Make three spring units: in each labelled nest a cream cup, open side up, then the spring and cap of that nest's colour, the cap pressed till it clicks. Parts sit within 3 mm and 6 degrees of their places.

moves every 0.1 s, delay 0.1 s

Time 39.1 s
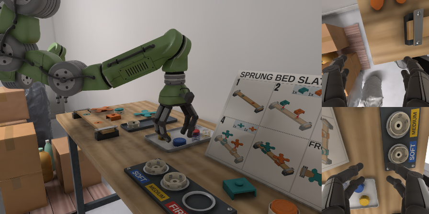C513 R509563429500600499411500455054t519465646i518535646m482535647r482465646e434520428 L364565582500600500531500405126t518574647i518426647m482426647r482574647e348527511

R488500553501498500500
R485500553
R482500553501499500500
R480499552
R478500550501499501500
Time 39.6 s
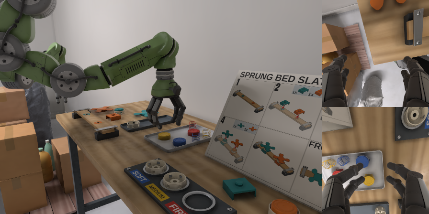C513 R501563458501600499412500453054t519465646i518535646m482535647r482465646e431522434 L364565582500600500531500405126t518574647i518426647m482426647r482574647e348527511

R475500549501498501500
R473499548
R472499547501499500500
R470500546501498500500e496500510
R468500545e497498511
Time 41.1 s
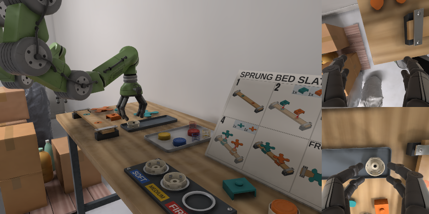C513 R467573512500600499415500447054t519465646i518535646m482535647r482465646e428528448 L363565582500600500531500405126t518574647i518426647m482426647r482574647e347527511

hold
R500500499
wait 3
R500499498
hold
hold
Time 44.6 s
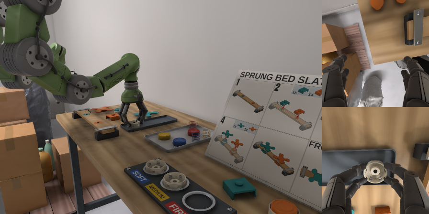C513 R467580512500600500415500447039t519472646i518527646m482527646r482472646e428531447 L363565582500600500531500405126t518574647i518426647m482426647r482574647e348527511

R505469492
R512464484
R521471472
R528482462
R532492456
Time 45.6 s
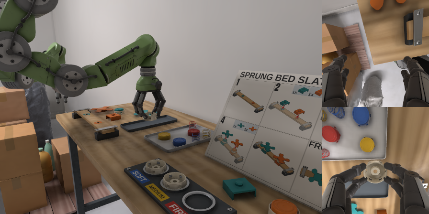C513 R490563478500600501415500447039t519472646i518527646m482527646r482472646e429522436 L363565582500600500531499405126t518574647i518426647m482426647r482574647e348527511

R526500450
R524500450
R522500449
R521500448
R520500447
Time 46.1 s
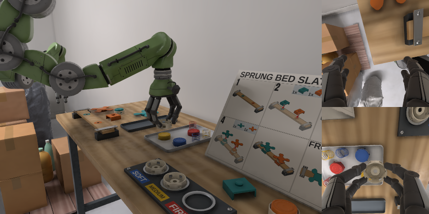C513 R503563451500600501415500447039t519472646i518527646m482527646r482472646e432520431 L364565582500600500531500405126t518574647i518426647m482426647r482574647e348527511

R519500447
R517499447
R516499447
R514499447
R512500446
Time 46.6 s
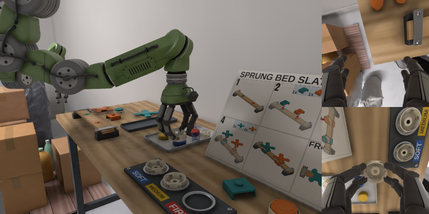C513 R513563423500600501415500447039t519472646i518527646m482527646r482472646e439518426 L364565582500600500531500405126t518574647i518426647m482426647r482574647e348527511

R511500445
R510499446
R508499445
R506499445
R505501446
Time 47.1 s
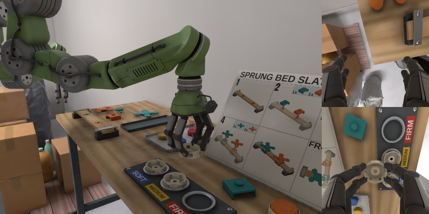C513 R518564393500600501415500447039t519472646i518527646m482527646r482472646e447515416 L364565582500600500531500405126t518574647i518426647m482426647r482574647e348527511

R504504449
R502511458
R501518469
R500520482
R500518492
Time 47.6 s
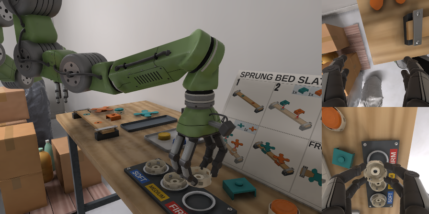C513 R519570371499600501415500447039t519472646i518527646m482527646r482472646e452515407 L364565581500600500531500405126t518574647i518426647m482426647r482574647e348527511

R499512498
R499505500
R499501501
hold
Ri501476492m501476493r501524493
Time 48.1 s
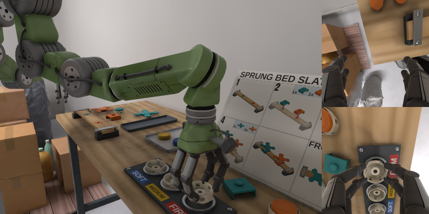C513 R519574369500600500415500447039t519472646i518527646m482527646r482472646e452517407 L364565582500600500531500405126t518574647i518426647m482426647r482574647e348527511

hold
hold
Ri501476492m501476492r501524492
R498499500
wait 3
R497502500i501476492m501476492r501524492
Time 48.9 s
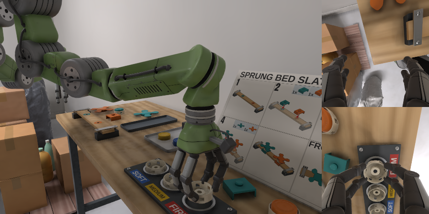C513 R519574370500600500415500447039t519472646i518527646m482527646r482472646e452517407 L364565582500600500531500405126t518574647i518426647m482426647r482574647e348527511

R496506500i501476492m501476492r501524492
R497508500i501476492m501476492r501524492
R498507500i501476492m501476492r501524492
R499505500i501476492m501476492r501524492
R499503500i501476492m501476492r501524492
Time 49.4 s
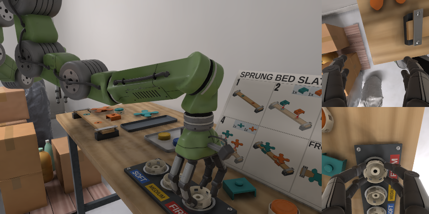C513 R518578370500600500415500447039t519472646i518527646m482527646r482472646e451519407 L364565582500600500531500405126t518574647i518426647m482426647r482574647e348527511

Ri501476492m501476492r501524492
R499500500i501476492m501476492r501524492
Ri501476492m501476493r501524492
Ri501476492m501476493r501524492
Rt500512497i501482495m501482495r501518495
Rt500504499i500494499m500494499r500506499
R499498500t500499500i500501500m500501500r500499500
R499497500t500499500i500501500m500501500r500499500
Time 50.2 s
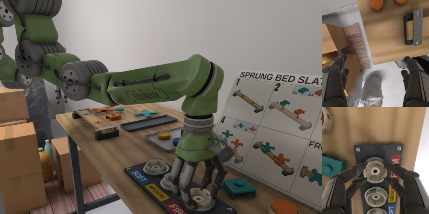C513 R518579370500600500415500447040t519472646i518528646m482528647r482471646e451519407 L364565582500600500531500405126t518574647i518426647m482426647r482574647e348527511

Rt500498500i500501500m500501500r500499500
R498497500t500498500i500502500m500502500r500498500
R498496500t500496500i500504500m500504500r500496500
R499488501t500496500i500504500r500496500
R499480504t500498500i500504500m500504500
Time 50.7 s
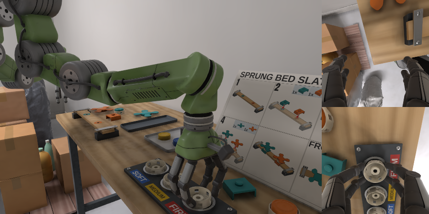C513 R518577370500600500415500447048t519468646i518532646m482532647r482468646e451518408 L364565582500600500531500405126t518574647i518426647m482426647r482574647e348527511

R500471513
R500468525t500499500
R501475539e494490516 Le500501500
R501487549
R500495554t500500501
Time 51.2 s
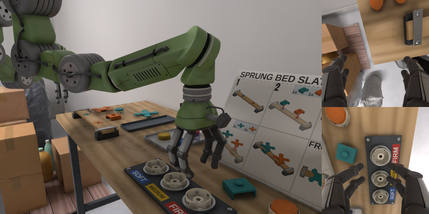C513 R519564383500600499415500447053t519465646i518534646m482535647r482466646e449514414 L364565581500600500531500405126t518574647i518426647m482426647r482574647e348527511

R500498555
R499499555
R499500555
R499500554
R499499554
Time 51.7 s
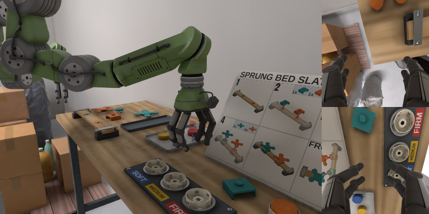C513 R520563413500600499415500447053t519466647i518534646m482535647r482466646e445516424 L364565582500600500531500405126t518574647i518426647m482426647r482574647e348527511

R500499554
R500500554
R500500555
R500499554
R501499554
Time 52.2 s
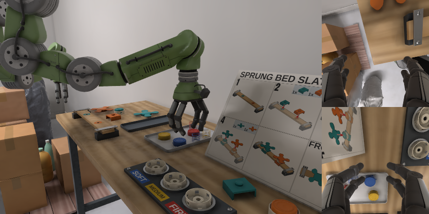C513 R521563443500600499415499447053t519466647i518534646m482535647r482466646e447517433 L364565582500600500531500405126t518574647i518426647m482426647r482574647e348527511

R502499554
R503499554
R504499554
R505499554
R506499553
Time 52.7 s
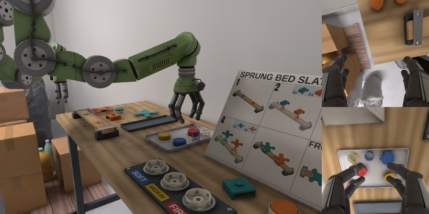C513 R523563472500600499415499447053t519466647i518534646m482535647r482466646e454516445 L364565582500600500531500405126t518574647i518426647m482426647r482574647e348527511

R507500552
R509501550
R509505543
R508510534
R505514521
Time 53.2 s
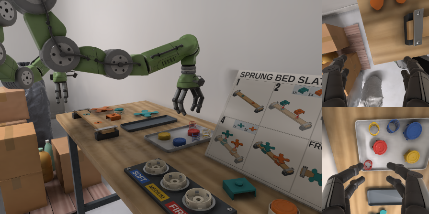C513 R527565499499600499415499447053t519466647i518534646m482535647r482466646e464512459 L364565582500600500531500405126t518574647i518426647m482426647r482574647e347527511

R503515510
R501510503
R500505500
hold
hold
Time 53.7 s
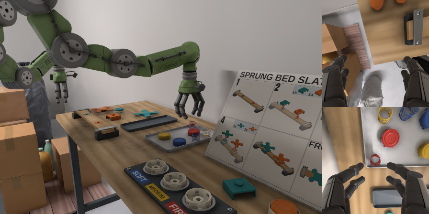C513 R529571504500600500415500447053t519466647i518534646m482535647r482466646e465513461 L364565582500600500531500405126t518574647i518426647m482426647r482574647e347527511

hold
hold
hold
R500499498
hold
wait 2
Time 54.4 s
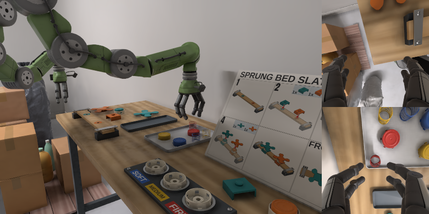C513 R529571503500600500415500447053t519466647i518534646m482535647r482466646e465513460 L364565582500600500531500405126t518574647i518426647m482426647r482574647e347527511

R500507498t500506500i500495500m500494500r500505500
R500515498t500512500i500489500m500489500r500511500
R499516499t500513500i500488500m500488500r500512500
R500512499t500512500i500488500m500488500r500512500
R500506499t500506500i500495500m500495500r500505500
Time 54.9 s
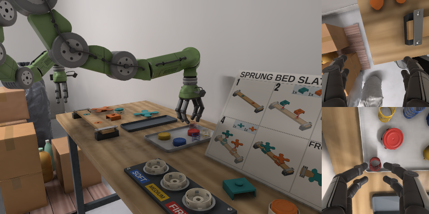C513 R529577503500600500415500447029t519479647i518524647m482523647r482477647e465515460 L364565582500600500531500405126t518574647i518426647m482426647r482574647e347527511

R499501499t500501500i500501500m500495500r500505500
Rt500504499i500496499m500497499r500503499
Rt500507497i500490497m500492497r500507497
Rt500510496i500486496m500490496r500510496
hold
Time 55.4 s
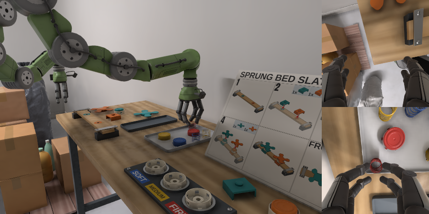C513 R529578503500600500415500447026t519481647i518523647m482514644r482485644e465515460 L364565582500600500531500405126t518574647i518426647m482426647r482574647e347527511

Ri500486496m500494498
hold
Rr500501500
hold
R499498499
R499491499500499500500
R499481496500498500500
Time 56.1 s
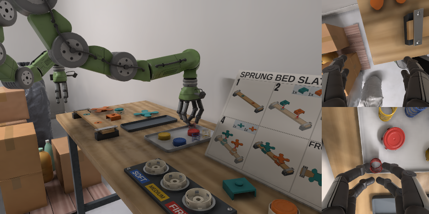C513 R529577503500600500415500447025t519481646i518523646m482509643r482491643e465515460 L364565582500600500531500405126t518574647i518426647m482426647r482574647e347527511

R498471487500497500500
R497468475500496500500
R496475462500495500500
R495486451500495501500
R494494446500495501500
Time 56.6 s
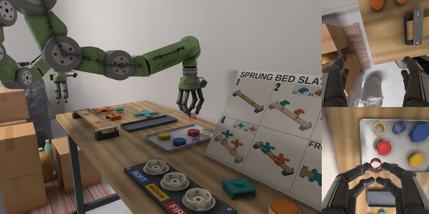C513 R528564491501600500419501441025t519481646i518523646m482509643r482491643e460514451 L363565582500600500531499405126t518574647i518426647m482426647r482574647e347527511

R494498445499495501500
R494500445499496500500
R494500446499496500500
R494500445499495501500
R495500445499495501500
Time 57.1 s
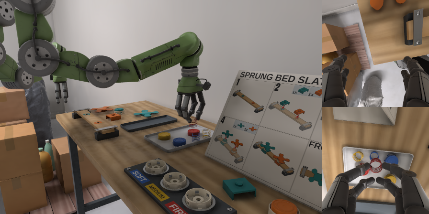C513 R525563462501600500425501434025t519481646i518523646m482509643r482491643e452517438 L364565582500600500531500405126t518574647i518426647m482426647r482574647e348527511

R494501445500495500500
R494500445500495500500
R494499446499495500500
R494500447499495501500
R494500446499495501500
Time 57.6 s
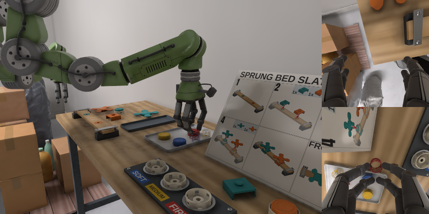C513 R522563432501600501431501427025t519481646i518523646m482509643r482491643e446517428 L364565582500600500531500405126t518574647i518426647m482426647r482574647e348527511

R494500446499496500500
R494499446499496500500
R495499446499495500500
R495499446499495500500
R494500447499495500500
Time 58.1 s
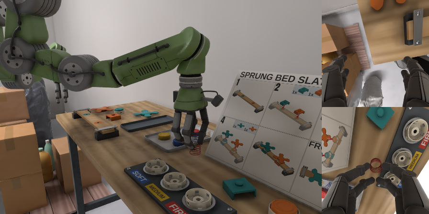C513 R518563403500600500438500421025t519481646i518523646m482509643r482491643e445515420 L364565582500600500531500405126t518574647i518426647m482426647r482574647e348527511

R494500448499495500500
R494501450500496500500
R495503456500496500500
R496506463499495499500
R496509475499495499500
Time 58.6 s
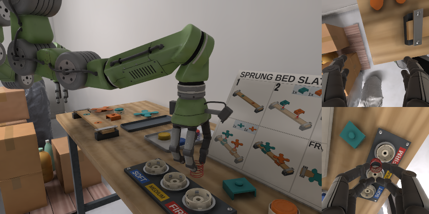C513 R516565377500600501445501416025t519481646i518523646m482509643r482491643e448513411 L364565582500600500531500405126t518574647i518426647m482426647r482574647e348527511

R497511485499496500500
R498508493499497500500
R499504498
R499501500
R499500500
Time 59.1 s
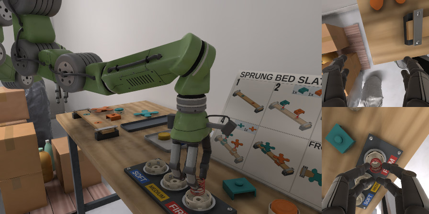C513 R515569371500600500450500413025t519481646i518523646m482509643r482491643e448514409 L364565582500600500531500405126t518574647i518426647m482426647r482574647e348527511

hold
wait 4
R498499501
hold
hold
hold
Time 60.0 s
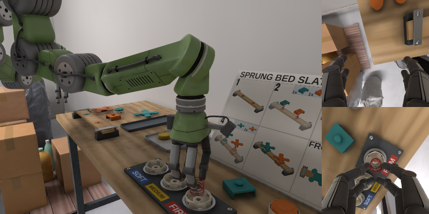C513 R515569372500600500450500413025t519481646i518523646m482509643r482491643e448514409 L364565582500600500531500405126t518574647i518426647m482426647r482574647e348527511

R500504500
R501510501
R500511501
R499510500
R499508500t499508498i500485495
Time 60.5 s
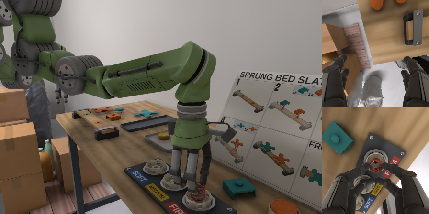C513 R515574372500600500450500413025t519481646i518523646m482509643r482491643e448516409 L364565582500600500531500405126t518574647i518426647m482426647r482574647e348527511

R499505500
hold
hold
hold
Rt500505498i500493498
Rt501500500i500500501
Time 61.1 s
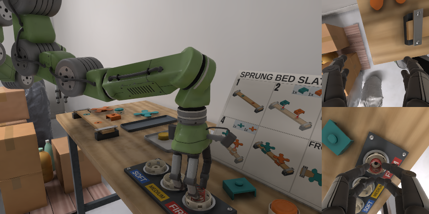C513 R515575372500600500450500413025t518480647i518522646m482509643r482491643e448517409 L364565582500600500531500405126t518574647i518426647m482426647r482574647e348527511

R499498500t500499500i500501500m500501500r500499500
R499497500t500498500i500502500m500502500r500498500
Ri500502499m500503500r500497500
R498496500500499500500t500497499i500503499m500504500r500496500
R499488501500498500500t500493499i500508500m500514502r500487502
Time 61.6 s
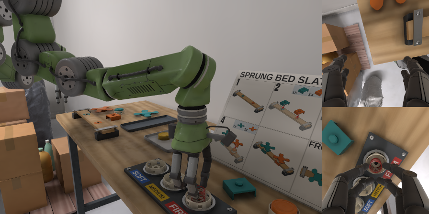C513 R515575372500600500450500413030t518478647i518524646m482510643r482489643e448517410 L364565582500600500531500405126t518574647i518426647m482426647r482574647e348527511

R500480506500496500500t500489499i500512500m500519503r500482503
R501476519500493500500t500491500i500509500m500518503r500483503
R502476533500490500500i500504500m500512502r500488502
R503483545500489500500i500499500
R504492552501490500500m500503501
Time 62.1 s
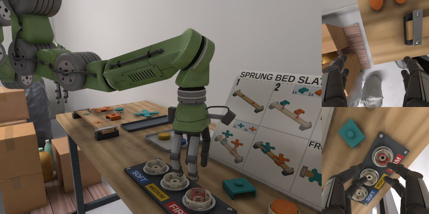C513 R517564382500600499461500408051t518467647i518534646m482531646r482470646e446513415 L364565581500600500531500405126t518574647i518426647m482426647r482574647e348527511

R505498555501490500500
R505500555501489500500r500499500
R505500555501489500500
R505499555501490500500
R505499555501490500500
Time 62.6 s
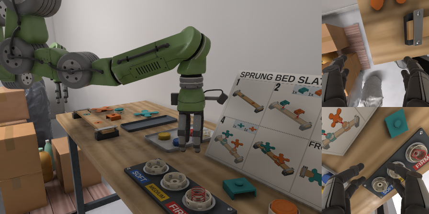C513 R520563412500600500480500402050t518467647i518533646m482533647r482468646e445514424 L364565582500600500531500405126t518574647i518426647m482426647r482574647e348527511

R505499555500489500500
R505499555500489500500
R505500554501490500500
R504501553501490500500
R505501551501489500500
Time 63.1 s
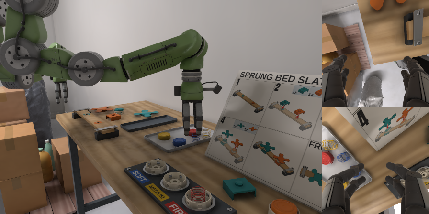C513 R523563442500600499500499400050t518467647i518533646m482533647r482467646e449513433 L364565582500600500531500405126t518574647i518426647m482426647r482574647e348527511

R504505544501489500500
R503510535501489499500
R501514523501490499500
R500515512501490500500
R500511504501493500500
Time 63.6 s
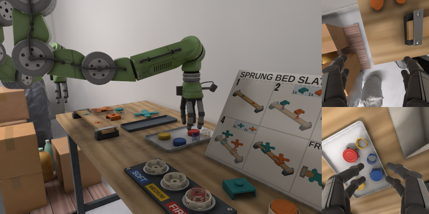C513 R526569461500600499519499402050t518467647i518533646m482533647r482467646e453515439 L364565582500600500531500405126t518574647i518426647m482426647r482574647e348527511

R500505501
R499501500501499499500
hold
R499499499500500500500
hold
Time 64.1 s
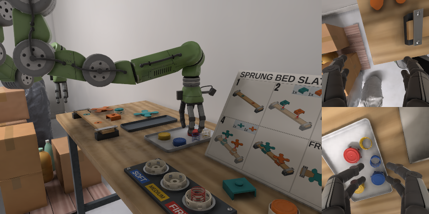C513 R526571462500600500524500403050t518467647i518533646m482533647r482467646e452515439 L364565582500600500531500405126t518574647i518426647m482426647r482574647e348527511

hold
hold
hold
R499508499t500506500i500495500m500494500r500505500
R499515499t500511500i500489500m500489500r500511500
R499516499t500512500i500489500m500488500r500512500
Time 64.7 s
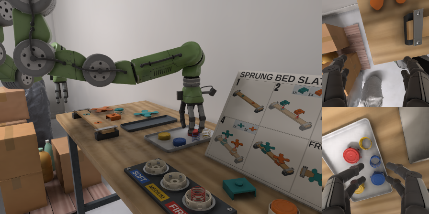C513 R526573462500600500524500403045t518469647i518531646m482530647r482469646e452517439 L364565582500600500531500405126t518574647i518426647m482426647r482574647e348527511

R500512499t500511500i500489500m500489500r500511500
R500507499t500503499i500496499m500495498r500504499
Rt500506498i500491498m500491497r500508498
Rt500507497i500489496m500490496r500509497
hold
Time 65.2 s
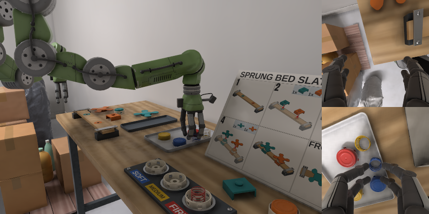C513 R526578462500600500524500403027t518479646i518522646m482516645r482483645e452518439 L364565582500600500531500405126t518574647i518426647m482426647r482574647e348527511

Rt500509498i500488497m500494499r500506498
hold
hold
hold
hold
R498490498500501500500
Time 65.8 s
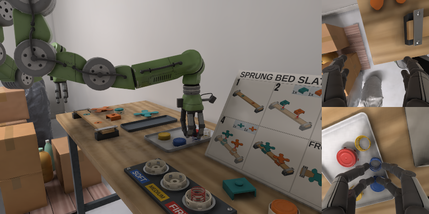C513 R526578462500600500524500403026t518480647i518522646m482509643r482490643e452518439 L364565582500600500531500405126t518574647i518426647m482426647r482574647e347527511

R497480496500503500500
R492471488500505500500
R487467478500507500500
R481475464500507500500
R476486454500507501500
